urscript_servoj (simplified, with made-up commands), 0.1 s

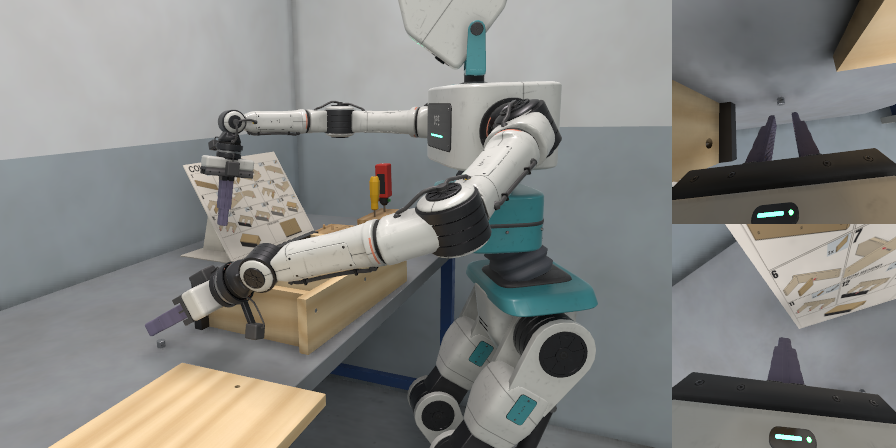R joints 92 29 -90 50 -88 82 -96, 656 -258 125, 15 9 -98, -87 -46 -17, 0. L joints 61 50 -80 76 -92 14 -14, 699 245 47, 75 -43 -49, 50 87 -1, 30. Torso joints 318. Base. Camera 435 1181 420, -5 -98 -21, -100 6 -3
right: servoj([1.5993, 0.5023, -1.5636, 0.8805, -1.5403, 1.4304, -1.6816])
right: rq_move(255)
left: servoj([1.0668, 0.8776, -1.3877, 1.3293, -1.6026, 0.2465, -0.2467])
left: rq_move(195)
set_torso([0.318])
set_base([0.000, 0.000, 0.0000])

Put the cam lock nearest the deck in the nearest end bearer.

left: servoj([1.0369, 0.8611, -1.3791, 1.3037, -1.5690, 0.2269, -0.3003])
set_base([0.000, 0.000, 0.0001])
